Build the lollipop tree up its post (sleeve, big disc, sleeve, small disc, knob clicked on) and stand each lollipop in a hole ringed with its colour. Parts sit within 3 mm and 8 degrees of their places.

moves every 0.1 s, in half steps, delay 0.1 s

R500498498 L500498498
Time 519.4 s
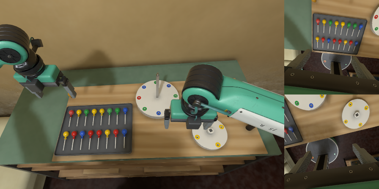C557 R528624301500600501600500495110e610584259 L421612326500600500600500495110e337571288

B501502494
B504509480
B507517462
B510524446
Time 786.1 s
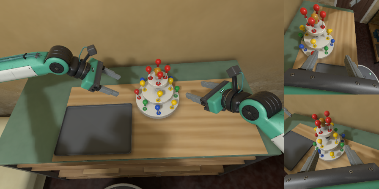C557 R542624337449554567579499561070e609597216 L470624343573568501500501400070e338590324

hold
hold
hold
hold
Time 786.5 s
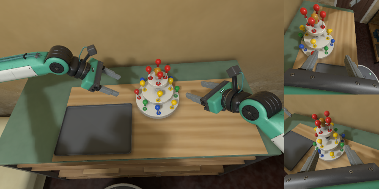C557 R542624337449554567579499561070e609597216 L470624343573568501500501400070e338590324

done
